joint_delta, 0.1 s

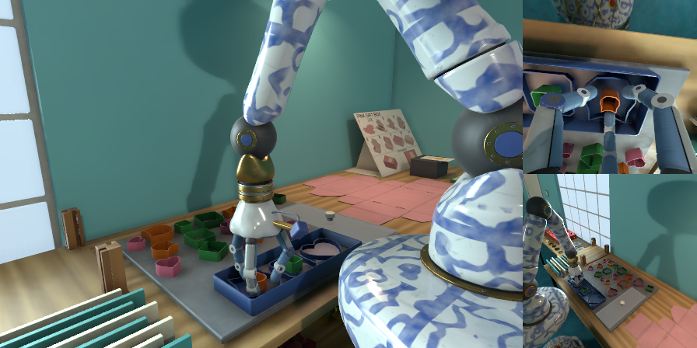R joints -23 27 6 132 -8 21 -34, 352 160 37, 0 0 -100, 34 94 0, 43, tips 0 -30 146, 25 14 146, -26 14 147. Torso joints 515. Base. Camera -85 477 354, 78 -59 -23, -61 -79 -3

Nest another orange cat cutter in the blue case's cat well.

R501495502500501505499503t500499500i501501500m498501500
